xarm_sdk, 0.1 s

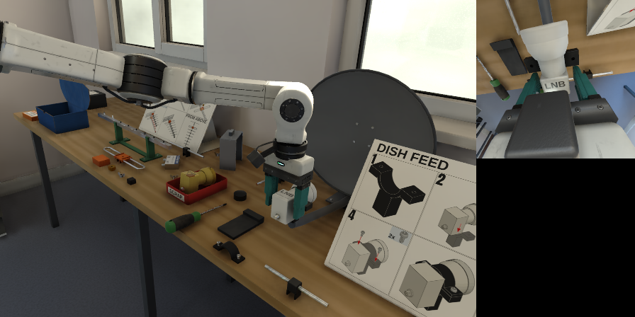R 766 -457 130, 0 0 -100, -13 -99 0, 66. Base. Camera 169 -772 526, 74 55 -39, 61 -79 2
arm.set_servo_cartesian([765.8, -456.6, 130.4, -179.8, -0.1, -7.3])
arm.set_gripper_position(598)
base.move(0.0, 0.0, 0.0)

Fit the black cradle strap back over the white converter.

arm.set_servo_cartesian([766.0, -456.7, 139.9, -179.9, -0.1, -7.3])
base.move(-0.1, 0.0, 0.0)
